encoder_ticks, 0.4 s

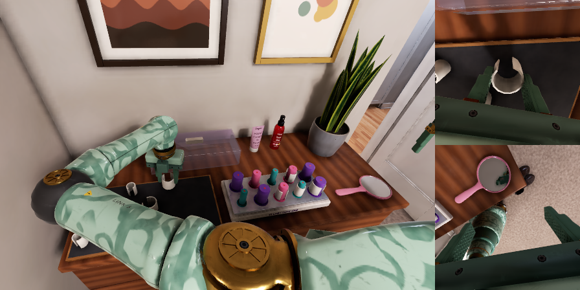R joints 100 55 -76 87 -141 139 160, 495 -355 250, 0 0 -100, 0 -100 0, 110. L joints 79 77 -84 99 115 -98 54, 420 461 64, 0 0 -100, 4 -100 0, 44. Torso joints 390. Base. Camera -56 275 638, 77 4 -64, 10 -99 6
3186,2672,1185,3043,442,3634,3866,110,2948,2925,1096,3171,3360,928,2666,44,390,0,0,2048

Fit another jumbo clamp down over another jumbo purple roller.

3185,2672,1185,3041,442,3633,3865,110,3044,2904,1131,3213,3483,756,2806,34,390,0,0,2048
